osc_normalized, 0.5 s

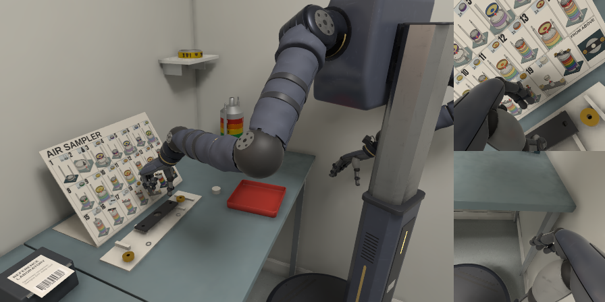R 150 -201 -13, -7 37 -93, 100 -3 -8, 96, tips 15 -12 123, 21 106 124, 4 106 125, -13 107 122, -28 104 102. L 372 500 87, 0 -1 -100, -90 -44 0, 54, tips 15 -12 124, 24 -81 125, 6 -82 126, -10 -40 66, -21 -39 59. Camera -404 827 572, 73 -56 -40, -61 -79 -1

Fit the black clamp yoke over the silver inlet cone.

[0.000, 0.000, 0.000, 0.000, 0.000, 0.000, -1.00, 0.000, 0.000, 0.000, 0.000, 0.000, 0.000, 0.000, 0.000, 0.000, 0.000, 0.000, 0.000, 0.000, 0.000, 0.000, -0.147, 0.158, -0.058, -0.004, -0.004, 0.045, -0.14, 0.000, 0.000, 0.000, 0.000, 0.000, 0.000, 0.000, 0.000, 0.000, 0.000, 0.000, 0.000, 0.000, 0.000, 0.000]
